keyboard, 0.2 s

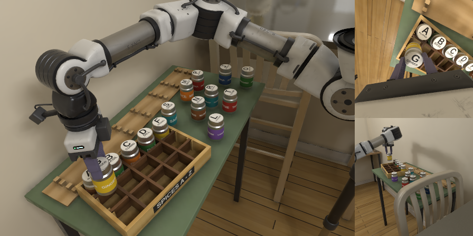R -198 421 382, 1 100 0, -10 0 99, 43. Base. Camera 585, -4 62 78, 100 7 0

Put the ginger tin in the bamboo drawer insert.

> f19 x9
